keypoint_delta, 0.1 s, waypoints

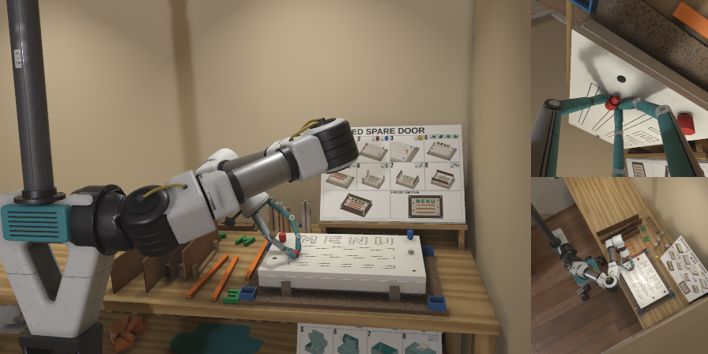R 45 521 1251, 60 79 -13, 22 0 98, 14, tips 0 -31 200, 4 1 199, -5 1 200. Base. Camera 609, -2 25 97, 100 6 0

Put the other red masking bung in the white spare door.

R501500500498500494500500507t500491501i501502500m500502500 B500500500
